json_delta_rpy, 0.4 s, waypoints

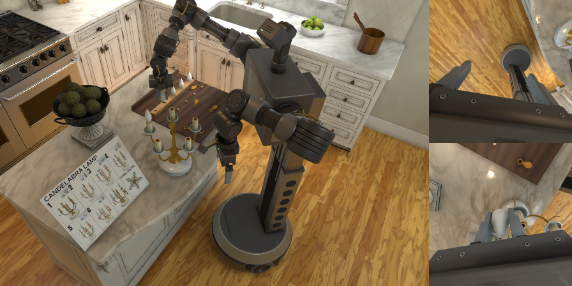R 521 -226 315, 0 0 -100, -99 11 0, 30. L 360 360 441, 0 0 -100, 0 -100 0, 110. Base. Camera 582 1066 1341, -17 -67 -73, -98 21 4

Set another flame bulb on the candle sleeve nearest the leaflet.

{"right": {"position": {"x": 21.9, "y": 147.5, "z": 42.6}, "rotation": {"roll": 0.1, "pitch": 0.3, "yaw": 23.6}, "grip": 0.23}, "left": {"position": {"x": -0.1, "y": 0.6, "z": 0.2}, "rotation": {"roll": -0.1, "pitch": 0.0, "yaw": 0.0}}}
